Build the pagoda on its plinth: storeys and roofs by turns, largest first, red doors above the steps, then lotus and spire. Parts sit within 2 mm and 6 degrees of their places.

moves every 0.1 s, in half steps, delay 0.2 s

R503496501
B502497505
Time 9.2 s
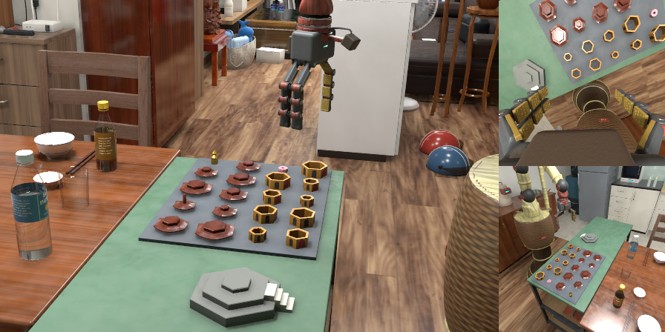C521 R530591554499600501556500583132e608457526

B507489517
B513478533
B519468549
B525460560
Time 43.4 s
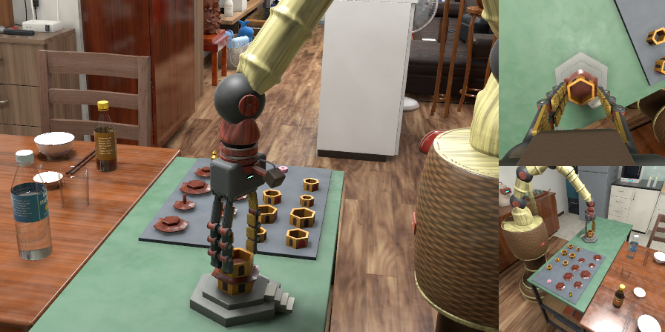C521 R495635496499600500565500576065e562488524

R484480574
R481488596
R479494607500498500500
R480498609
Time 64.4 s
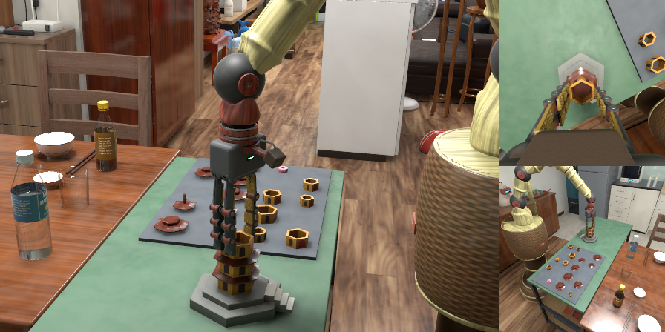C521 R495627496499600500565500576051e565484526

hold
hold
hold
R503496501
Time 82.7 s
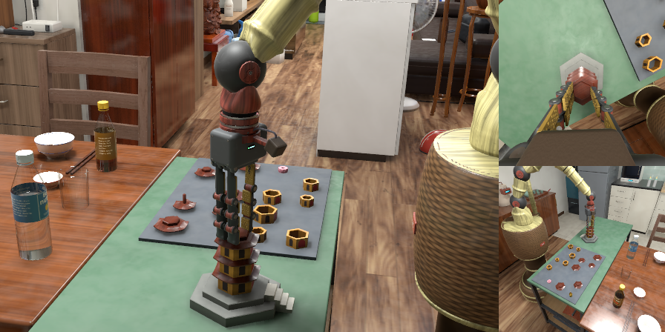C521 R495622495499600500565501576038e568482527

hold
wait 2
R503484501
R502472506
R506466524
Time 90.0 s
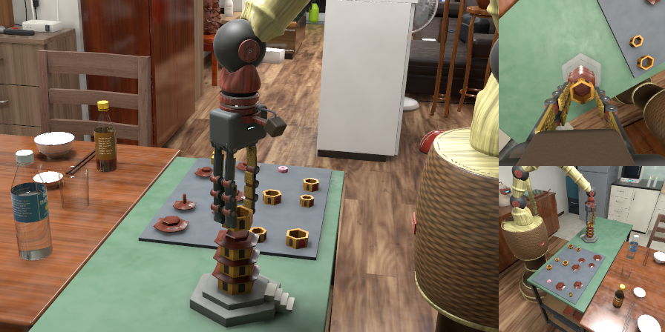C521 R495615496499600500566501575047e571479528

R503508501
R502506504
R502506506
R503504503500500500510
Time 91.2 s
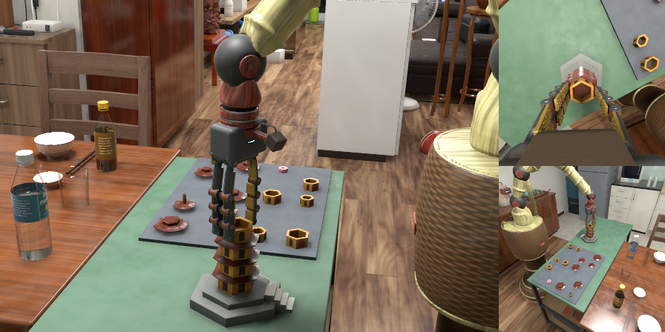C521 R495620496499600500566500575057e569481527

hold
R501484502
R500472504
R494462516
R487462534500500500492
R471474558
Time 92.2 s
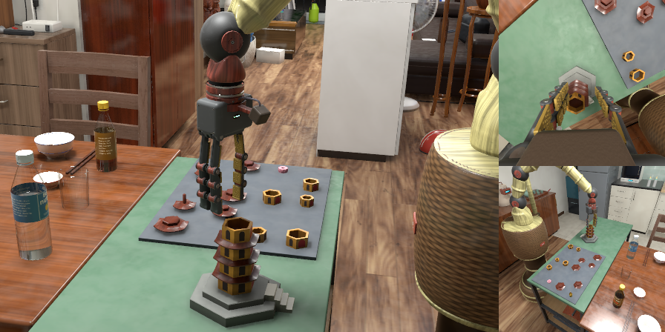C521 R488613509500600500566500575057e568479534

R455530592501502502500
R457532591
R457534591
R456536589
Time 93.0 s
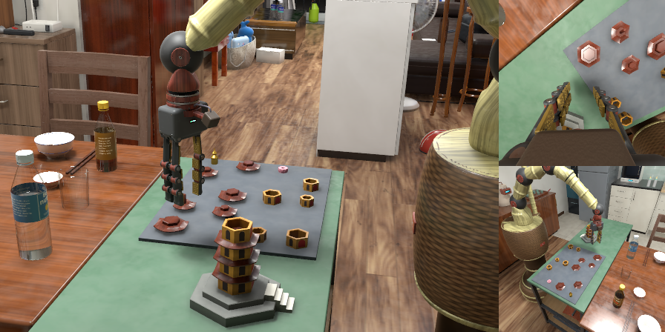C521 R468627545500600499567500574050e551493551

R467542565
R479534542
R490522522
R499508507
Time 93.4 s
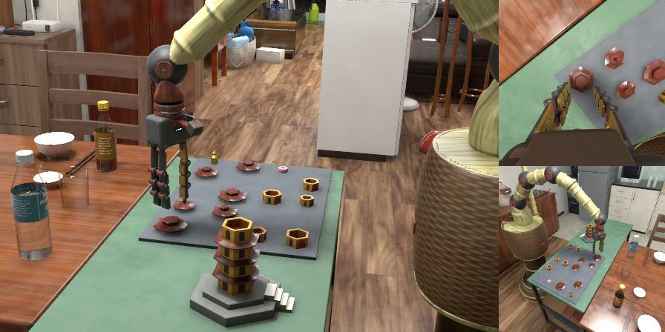C521 R459638563501600499568500574050e543503559

hold
hold
hold
hold
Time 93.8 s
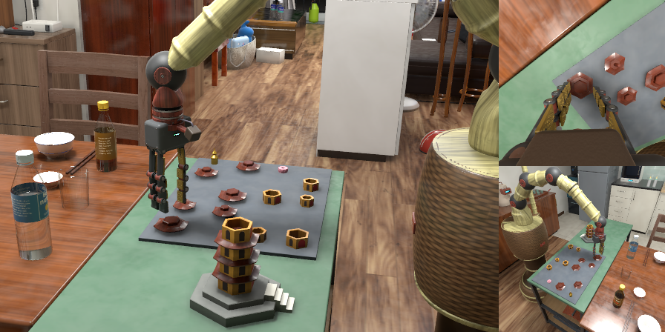C521 R458641564500600500568500574050e542506561

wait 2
R503506497
R502516490
R503530492
R501534497501502502500
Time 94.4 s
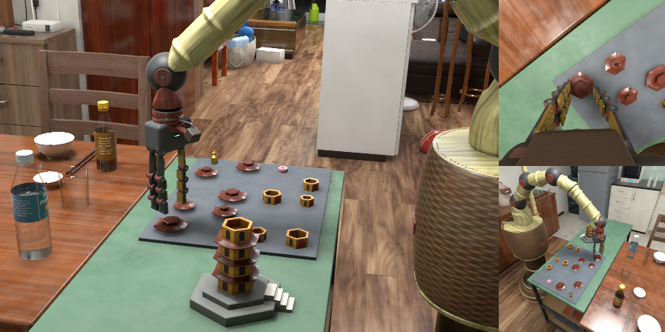C521 R458642564500600500568500574050e541507560

R504530500
R504520500
hold
hold
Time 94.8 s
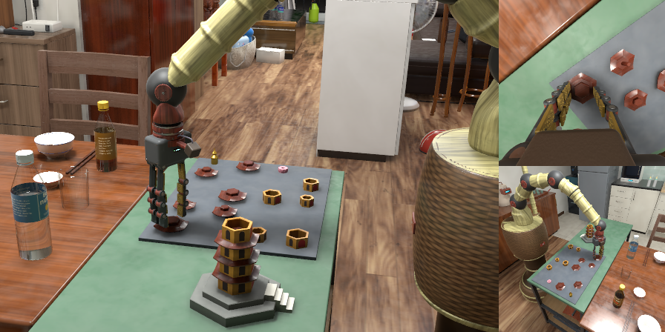C521 R458649563500600500568500573050e539511560

R503496501500498500476
hold
R503496501500500500500
R501496502
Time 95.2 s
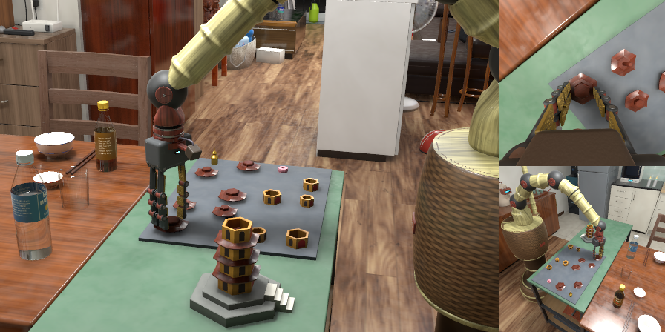C521 R458650563500600500568500574050e539512560

hold
hold
R503496501
hold
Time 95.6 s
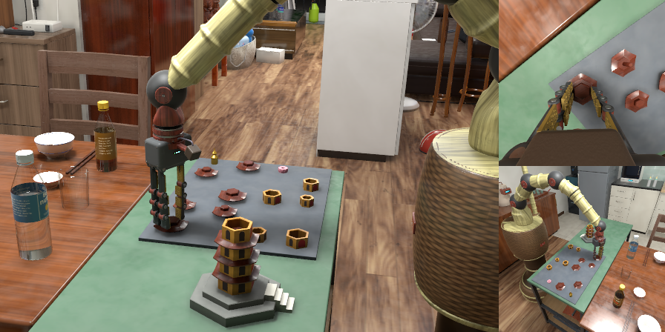C521 R458650563500600500568500573039e539512560

hold
R503496501500500500492
hold
hold
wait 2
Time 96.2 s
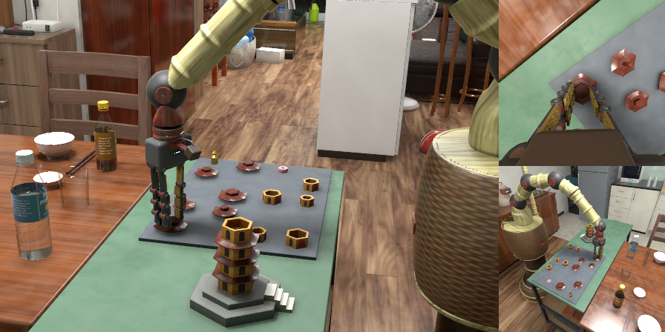C521 R458650563500600501568500573033e539512560

hold
R503484501
R505472496
R514458481
R524450461
R535440441
R542436427500498500500
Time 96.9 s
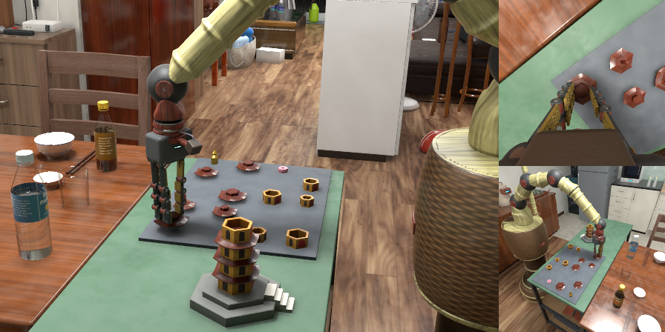C521 R459645561500600500568500573033e541508559

R546438421
R548440420
R548442420
R547442418499498498500
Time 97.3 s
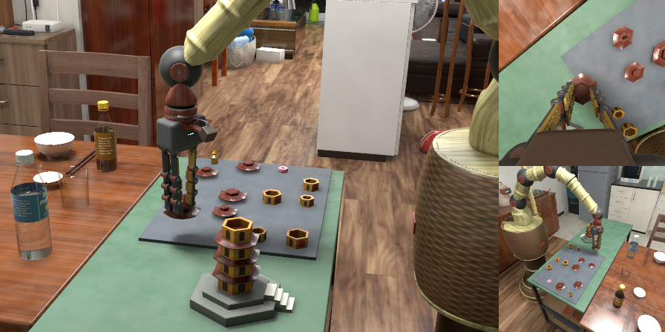C521 R467633546498600501567500574033e549496551

R547442418
R549442418
R549444418
R548446416497498499500
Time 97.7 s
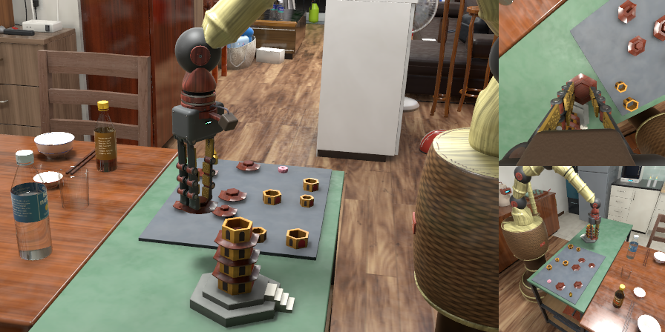C521 R477622529498600501567500575033e559486542

R548450416
R548454416
R545468424
R539484435
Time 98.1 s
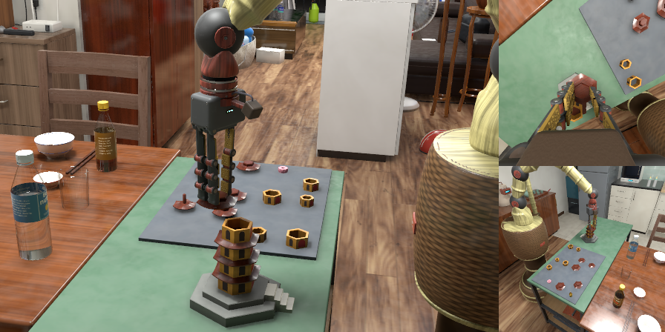C521 R487611510498600500566501575033e569478535

R525502458
R514512481499498498500
R505510496
hold
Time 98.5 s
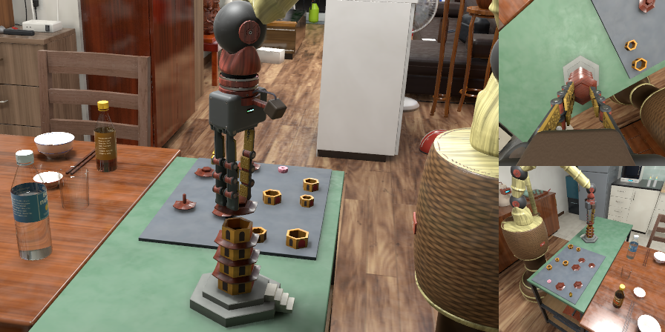C521 R495607496498600500566501575033e574475530

hold
hold
hold
hold
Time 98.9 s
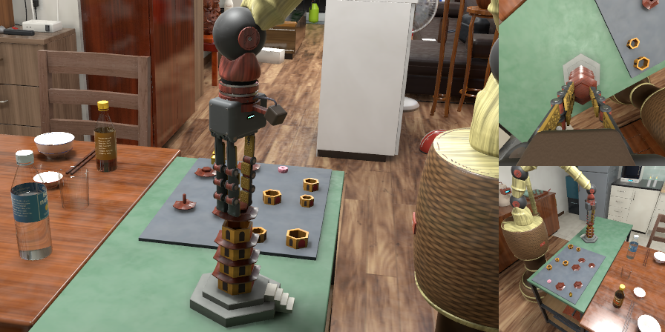C521 R495609496499600500565500576033e573476529

hold
R503508501
R503518501
R503518501
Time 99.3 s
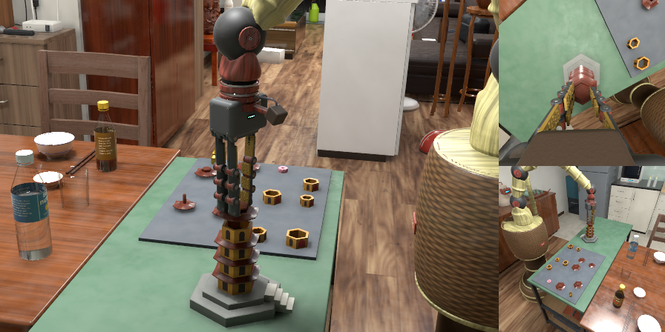C521 R495609496499600500565500576033e573476529

R501510502
R503506503
R503504503
R503502503
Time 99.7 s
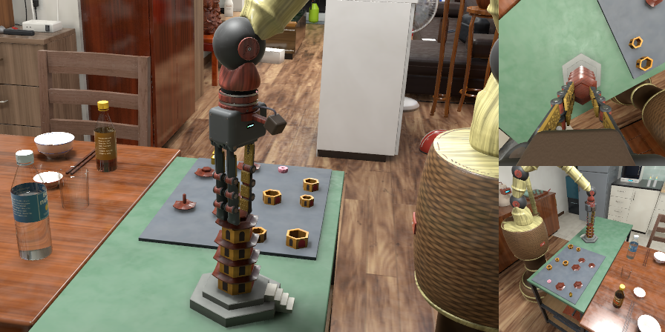C521 R495613496499600500565500576033e571478528

R503500501500500500510
R503500501
hold
hold
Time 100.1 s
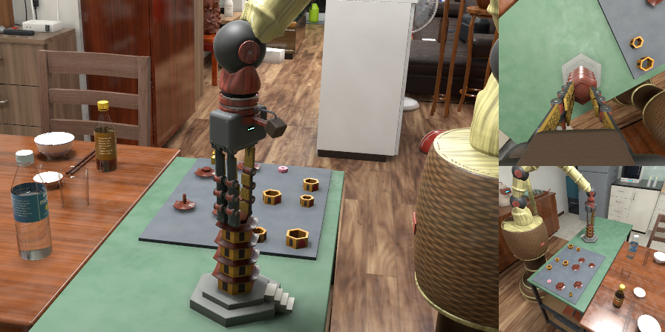C521 R495614496499600500565500576033e571479528

hold
hold
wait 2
R503484503
R504474505
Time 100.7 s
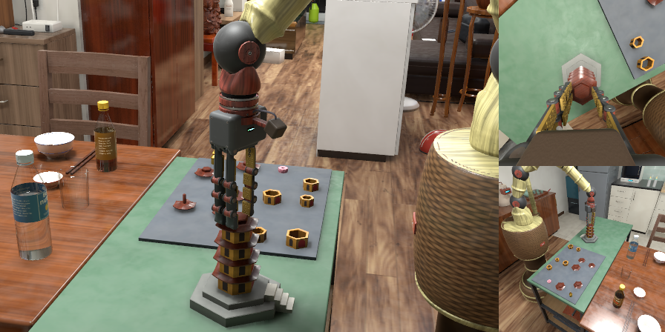C521 R495615496499600500565500576043e571479528

R512468519498504501500
R522470536500510500518
R531480552500520500500
R538494562500530500500
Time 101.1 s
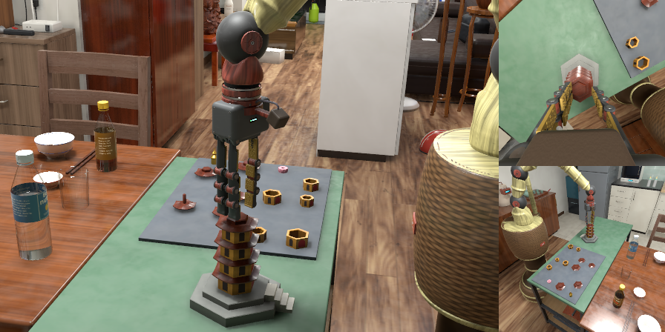C521 R497610498499600500567501574043e573476530

R541510565500534500500
R538518562500536500500
R537526560501536497500
R534528559502536499500
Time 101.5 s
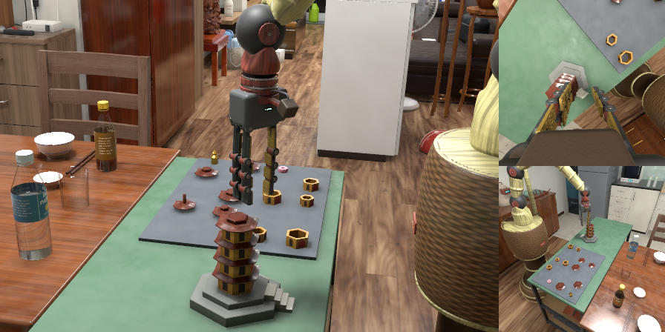C521 R504611511499600499581501558048e579472536

R536530557502536499500
R537532556502536499500
R536532557500536500500
R536536557500536500500
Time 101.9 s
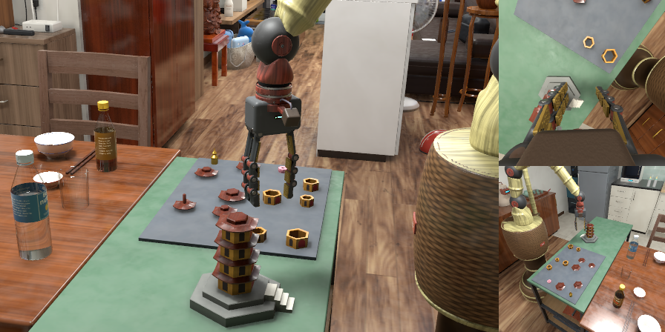C521 R511617523500600500594500535061e581471541

R533536555500536500500
R535538555502534499500
R534538553502534499500
R533540551502534499500
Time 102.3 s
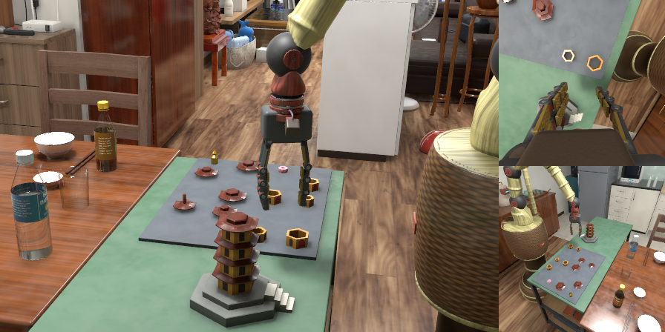C521 R518626535500600499600500508061e580472546

R530544550500530500500
R529546546501522502500
R521538532
R511524515
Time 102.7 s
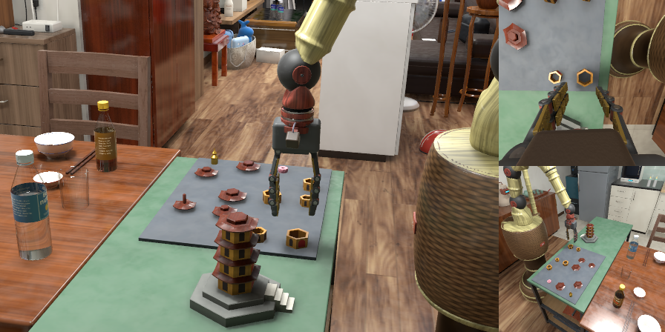C521 R523634544500600499599499487061e577475550

R506510504502500499500
hold
hold
hold
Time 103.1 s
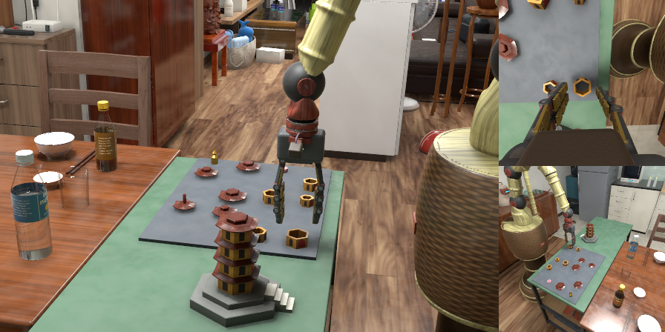C521 R526641548500600500598500482061e574478552

hold
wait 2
R501508497
R502522495
R505534496501500502500
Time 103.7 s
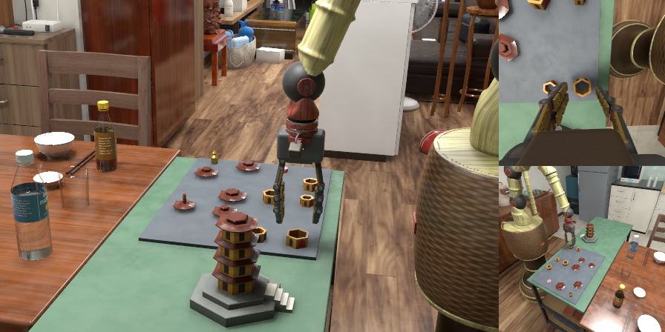C521 R526641548500600500598500483061e574478552

R504538498501500502476
R504534500
R501522502
hold
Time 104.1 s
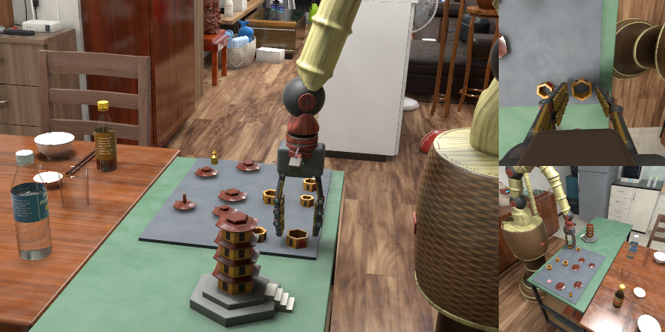C521 R527649547500600501598500483061e570483551

hold
hold
R503498501
hold
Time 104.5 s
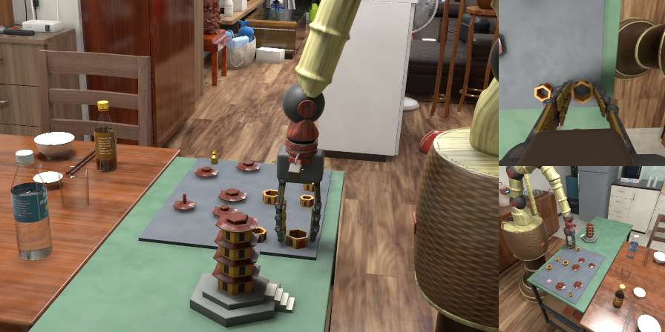C521 R526651547500600501598500483047e568485550

hold
R503488501501500502492
R500474500
R493450490500496500500
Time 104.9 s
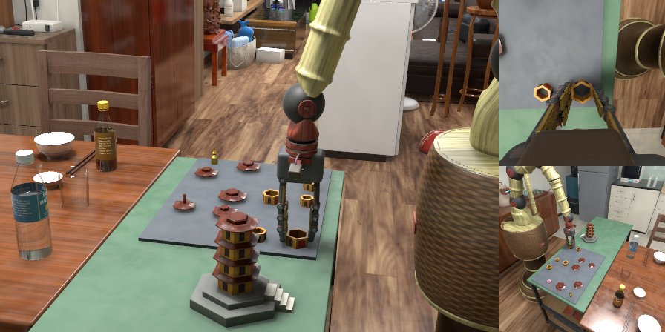C521 R526651547500600501598500483044e568485550

R488434477499490498500
R481424467500478500500
R480424463500470500500
R476422460499466498500
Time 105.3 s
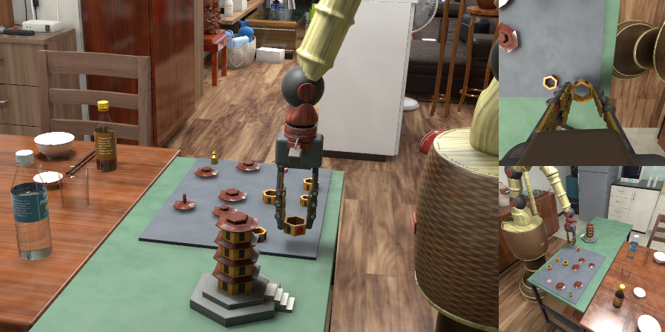C521 R524640544499600501599501488044e573480549

R475424458497464499500
R475426458497464499500
R475428458500464500500
R472428456500464500500
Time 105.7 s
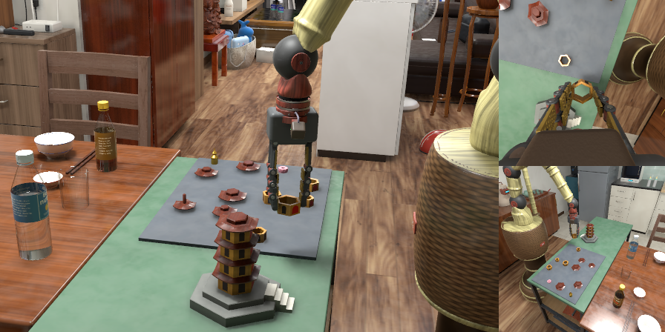C521 R520626536499600501599501510044e581472546

R470432452499464498500
R468438446499464498500
R466446443500464500500
R463454440498464501500
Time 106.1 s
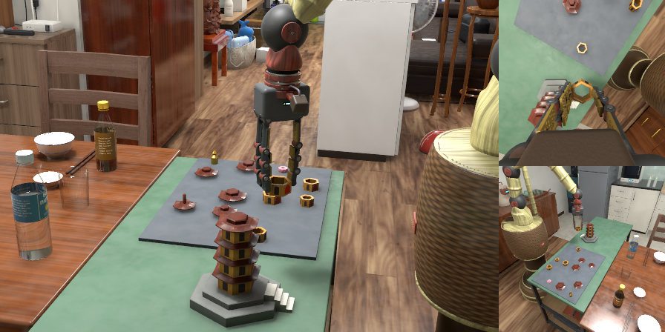C521 R513610525499600501592500539044e586467543

R460464434498464501500
R460480432497464499500
R458492429498466501500
R460506432498472501500
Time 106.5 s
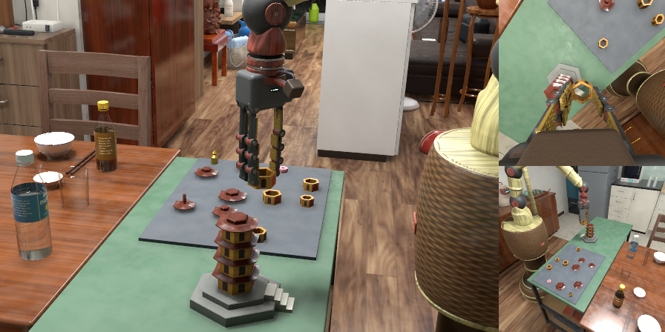C521 R505602511499600501578500562044e584467539

R465514439498482501500
R478518459498490501500
R490516482
R499508498499500503500
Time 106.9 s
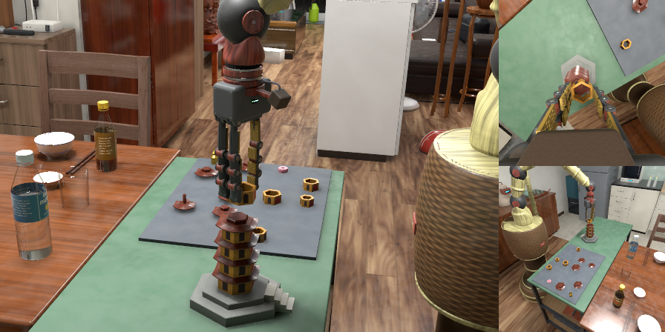C521 R496604497500600501566499575044e576473531

hold
hold
hold
R502498499
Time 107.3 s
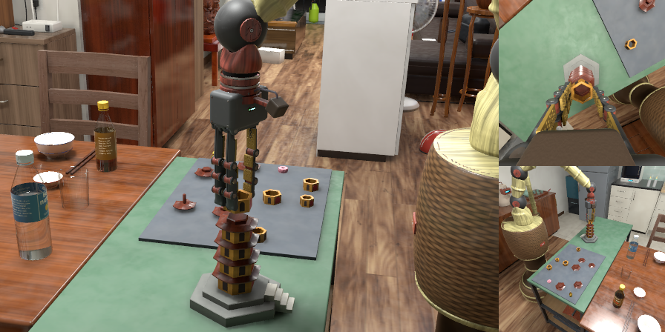C521 R495606496499600500565500576044e575475530

hold
hold
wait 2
R503508503
R503518503
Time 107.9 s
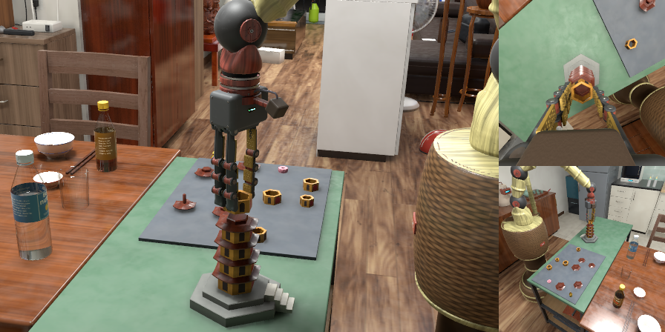C521 R495606496499600501565500576044e574475529

R501520502
R501512502
R503506503
R503504503
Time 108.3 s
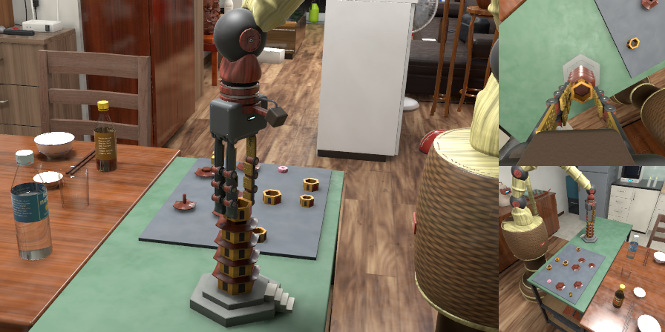C521 R495610496499600501565500576044e573477529

R503502501
R503502501500500500510
hold
hold
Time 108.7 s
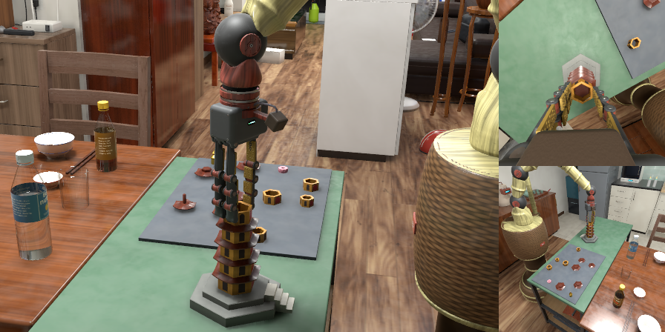C521 R495612496499600501565500576044e572477529

hold
hold
hold
hold
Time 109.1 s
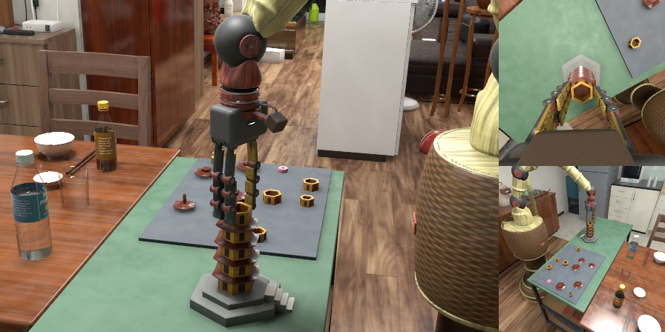C521 R495612496499600501565500576054e572477529

hold
R501486502
R502474506
R502464519
R502464539500500500492
R500470565
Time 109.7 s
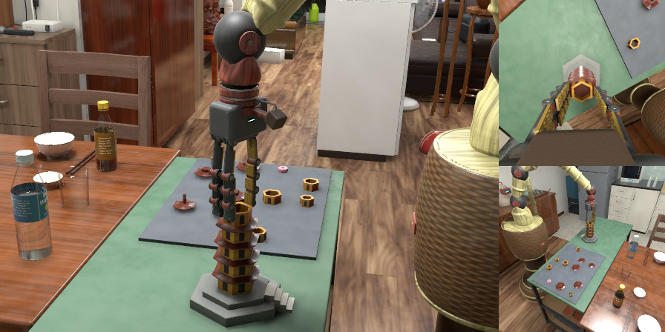C521 R495611496499600501565500576054e573476529

R500482590
R499496603
R498506606500500500500
R499516603
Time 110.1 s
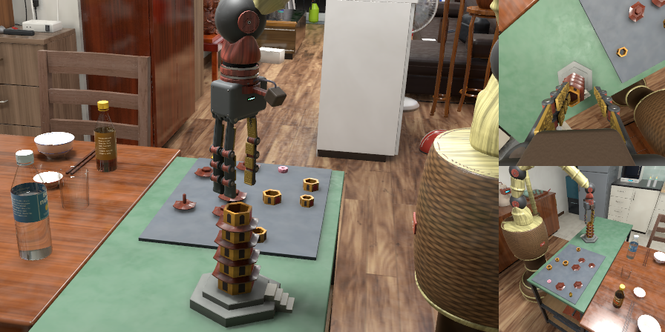C521 R495605506499600500565500576054e576473536

R501522602
R500526600
R500528600
R498530601500502500500
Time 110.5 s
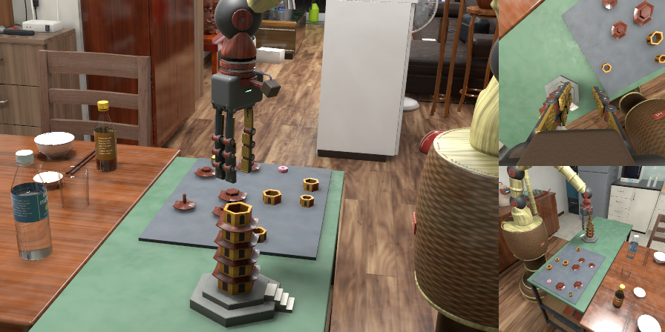C521 R494608531499600500565501576046e575472545

R498532601
R500534600
R499534598
R499534598
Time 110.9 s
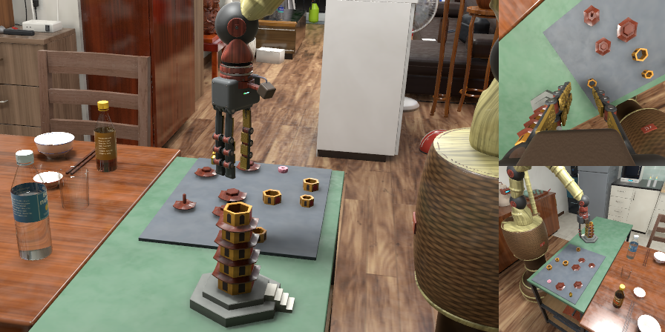C521 R493615552500600499566501575046e571475555

R499536598
R498538597
R498540597
R498542597
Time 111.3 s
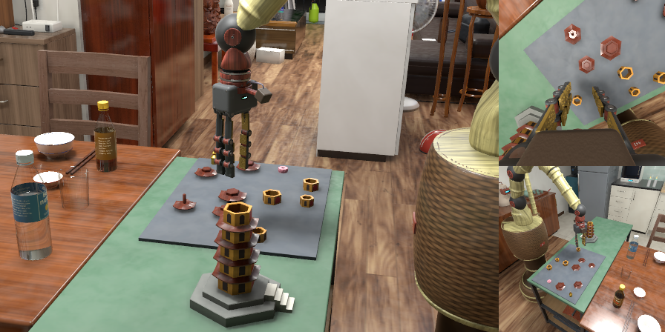C521 R493622570500600499566501575046e567480565

R499542594
R501542582
R499540568
R499532544
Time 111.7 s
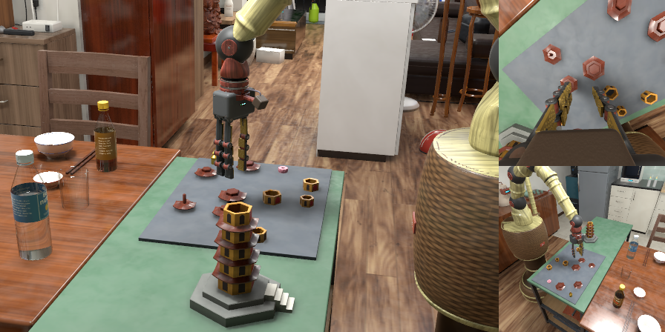C521 R492633593500600499566501575046e562487576

R501522523
R501510508
hold
hold
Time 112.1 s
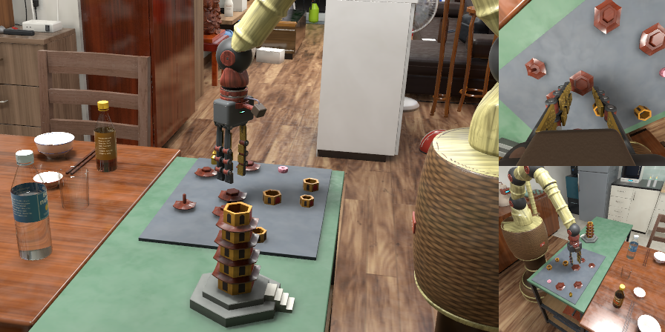C521 R491640604500600499566501575046e559493582

hold
hold
hold
R502496499
hold
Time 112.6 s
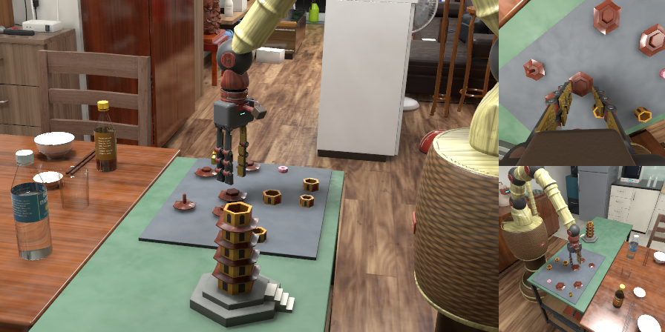C521 R491641604500600500566500575046e558493582

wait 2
R502508499
R500520500
R502530499500498500500
R500532500
R502528499
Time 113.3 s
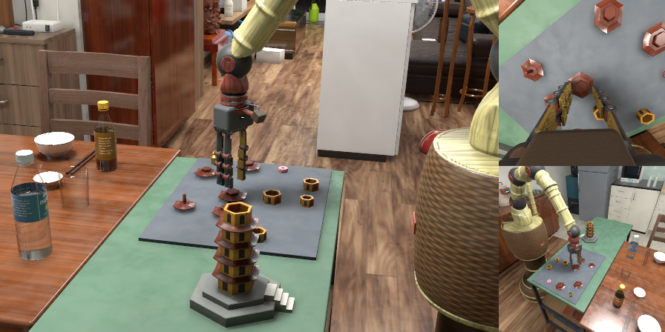C521 R491644604500600500566500575046e557494582

R502518499501498502500
R504508498
hold
hold
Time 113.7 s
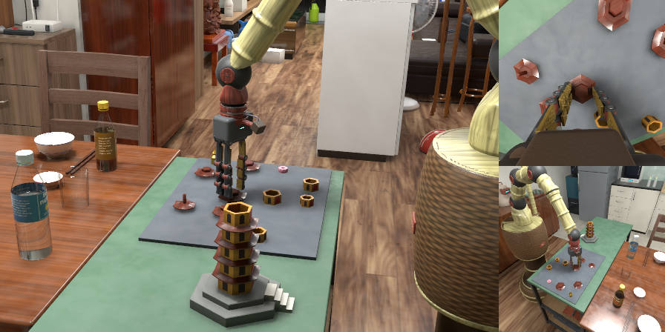C521 R491650604499600500565500576046e555498583

R503496501500500500476
hold
hold
R500498500
hold
